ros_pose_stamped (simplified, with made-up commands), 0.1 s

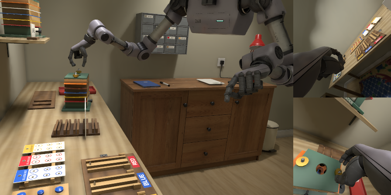R 504 -526 229, 0 0 -100, 65 -76 -1, 40, tips 15 19 124, 23 74 125, 5 74 125, -11 40 66, -27 38 59. L 473 392 222, 43 30 -85, -90 26 -36, 0, tips 32 -78 94, 26 -110 121, 5 -40 64, -11 -38 59, -27 -36 54. Base. Camera 1123 650 396, -68 -69 -26, -72 69 5
right_pose: {position: {x: 0.5042, y: -0.5265, z: 0.2288}, orientation: {x: -0.938, y: -0.347, z: 0.002, w: 0.002}}
right_gripper: {position: 0.0397}
right_thumb: {thumb_x: 0.0150, thumb_y: 0.0193, thumb_z: 0.1242}
right_index: {index_x: 0.0229, index_y: 0.0741, index_z: 0.1254}
right_middle: {middle_x: 0.0050, middle_y: 0.0739, middle_z: 0.1249}
right_ring: {ring_x: -0.0113, ring_y: 0.0396, ring_z: 0.0662}
right_little: {little_x: -0.0270, little_y: 0.0376, little_z: 0.0593}
left_pose: {position: {x: 0.4732, y: 0.3917, z: 0.2219}, orientation: {x: -0.609, y: 0.745, z: -0.021, w: 0.270}}
left_gripper: {position: 0.0000}
left_thumb: {thumb_x: 0.0324, thumb_y: -0.0782, thumb_z: 0.0940}
left_index: {index_x: 0.0265, index_y: -0.1101, index_z: 0.1212}
left_middle: {middle_x: 0.0050, middle_y: -0.0401, middle_z: 0.0642}
left_ring: {ring_x: -0.0112, ring_y: -0.0377, ring_z: 0.0589}
left_little: {little_x: -0.0268, little_y: -0.0360, little_z: 0.0544}
base: {forward: 0.0000, left: 0.0000, turn_left: 0.000}

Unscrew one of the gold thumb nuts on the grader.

right_pose: {position: {x: 0.5033, y: -0.5311, z: 0.2301}, orientation: {x: -0.938, y: -0.347, z: 0.001, w: 0.001}}
right_gripper: {position: 0.0400}
right_thumb: {thumb_x: 0.0150, thumb_y: 0.0191, thumb_z: 0.1242}
right_index: {index_x: 0.0230, index_y: 0.0743, index_z: 0.1254}
right_middle: {middle_x: 0.0050, middle_y: 0.0741, middle_z: 0.1249}
right_little: {little_x: -0.0271, little_y: 0.0376, little_z: 0.0586}
left_pose: {position: {x: 0.4717, y: 0.3875, z: 0.2199}, orientation: {x: -0.610, y: 0.745, z: -0.021, w: 0.269}}
left_thumb: {thumb_x: 0.0323, thumb_y: -0.0782, thumb_z: 0.0940}
left_index: {index_x: 0.0267, index_y: -0.1096, index_z: 0.1210}
left_middle: {middle_x: 0.0050, middle_y: -0.0399, middle_z: 0.0650}
left_ring: {ring_x: -0.0108, ring_y: -0.0377, ring_z: 0.0589}
left_little: {little_x: -0.0269, little_y: -0.0360, little_z: 0.0543}
base: {forward: -0.0004, left: -0.0004, turn_left: -0.001}
